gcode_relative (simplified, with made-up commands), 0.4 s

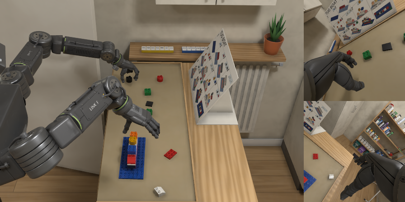R 537 -9 331, 0 0 -100, 100 0 0, 81, tips 13 -10 103, 18 89 104, 3 90 105, -11 90 102, -24 88 86. L 465 610 82, 0 -1 -100, -91 -42 1, 50, tips 13 -8 104, 20 -70 106, 5 -70 105, -8 -34 55, -18 -32 50. Base. Camera 563 -879 1172, 1 77 -64, 100 0 1

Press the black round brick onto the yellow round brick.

T1 G91 G1 X0.3 Y0.2 Z-0.2
T2 G91 G1 X-4.4 Y60.0 Z-23.5 A-0.2 B-0.1 C3.2 S50.0
